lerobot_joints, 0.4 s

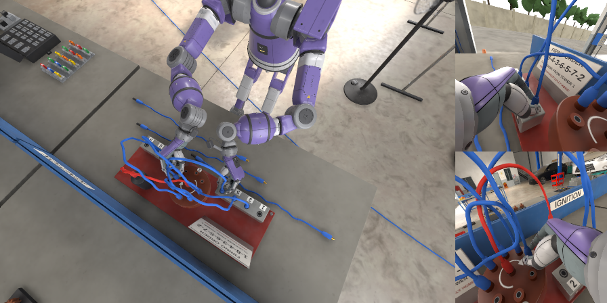R joints 93 9 -64 67 14 -68 119, 739 14 145, 53 48 -70, 68 -73 1, 7, tips 18 32 124, 16 64 125, 7 45 63, -10 43 55. L joints 82 25 -63 83 2 -93 138, 683 184 80, 68 -7 -73, -17 -98 -5, 9, tips 20 -29 124, 16 -62 125, 6 -45 63, -10 -43 56. Torso joints 436. Base. Camera 819 297 871, -32 -21 -92, -52 85 -1
{"right_j1.pos": 93.2, "right_j2.pos": 8.8, "right_j3.pos": -64.4, "right_j4.pos": 67.3, "right_j5.pos": 13.6, "right_j6.pos": -68.1, "right_j7.pos": 119.1, "right_grip.pos": 8, "right_thumb_x.pos": 17.7, "right_thumb_y.pos": 31.7, "right_thumb_z.pos": 124.0, "right_index_x.pos": 15.8, "right_index_y.pos": 63.6, "right_index_z.pos": 125.3, "right_middle_x.pos": 6.5, "right_middle_y.pos": 44.6, "right_middle_z.pos": 62.6, "right_ring_x.pos": -9.9, "right_ring_y.pos": 42.8, "right_ring_z.pos": 55.4, "left_j1.pos": 81.8, "left_j2.pos": 24.8, "left_j3.pos": -62.7, "left_j4.pos": 83.4, "left_j5.pos": 1.7, "left_j6.pos": -92.8, "left_j7.pos": 138.5, "left_grip.pos": 10, "left_thumb_x.pos": 19.8, "left_thumb_y.pos": -29.2, "left_thumb_z.pos": 124.4, "left_index_x.pos": 15.5, "left_index_y.pos": -61.6, "left_index_z.pos": 125.4, "left_middle_x.pos": 6.4, "left_middle_y.pos": -45.4, "left_middle_z.pos": 63.2, "left_ring_x.pos": -10.4, "left_ring_y.pos": -42.8, "left_ring_z.pos": 56.2, "t1.pos": 435.7, "forward.pos": 0.0, "left.pos": 0.0, "turn_left.pos": 0.0}

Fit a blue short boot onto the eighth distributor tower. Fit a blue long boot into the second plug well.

{"right_j1.pos": 89.4, "right_j2.pos": 18.5, "right_j3.pos": -64.3, "right_j4.pos": 91.2, "right_j5.pos": 13.5, "right_j6.pos": -81.2, "right_j7.pos": 123.0, "right_grip.pos": 12, "right_thumb_x.pos": 15.7, "right_thumb_y.pos": 28.0, "right_thumb_z.pos": 124.1, "right_index_x.pos": 14.8, "right_index_y.pos": 64.9, "right_index_z.pos": 125.3, "right_middle_x.pos": 6.5, "right_middle_y.pos": 43.7, "right_middle_z.pos": 68.7, "right_ring_x.pos": -9.9, "right_ring_y.pos": 41.8, "right_ring_z.pos": 60.6, "left_j1.pos": 77.7, "left_j2.pos": 33.0, "left_j3.pos": -62.4, "left_j4.pos": 102.7, "left_j5.pos": 2.6, "left_j6.pos": -103.1, "left_j7.pos": 140.6, "left_grip.pos": 13, "left_thumb_x.pos": 15.9, "left_thumb_y.pos": -27.1, "left_thumb_z.pos": 124.4, "left_index_x.pos": 14.8, "left_index_y.pos": -66.1, "left_index_z.pos": 125.6, "left_middle_x.pos": 6.5, "left_middle_y.pos": -42.5, "left_middle_z.pos": 71.4, "left_ring_x.pos": -10.4, "left_ring_y.pos": -40.4, "left_ring_z.pos": 65.3, "t1.pos": 435.8, "forward.pos": -0.1, "left.pos": -0.2, "turn_left.pos": 0.0}
